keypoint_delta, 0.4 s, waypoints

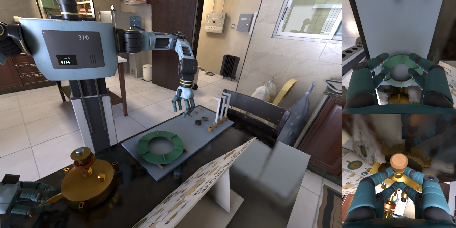R -350 484 282, 69 63 36, -66 34 67, 15, tips 18 -16 130, 19 14 130, -19 5 130, -19 -5 130. L 77 381 678, -4 100 -3, 69 1 -73, 40, tips 19 28 131, 19 -28 131, -19 -28 131, -19 28 131. Base. Camera 1302, 3 51 86, 100 -5 0

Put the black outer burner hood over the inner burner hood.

R500500500491504510510495490t500512495i501478489m500479488r500522488 L611584609505500509511501503t500500500i500500500m500500500r500500500 B500500500
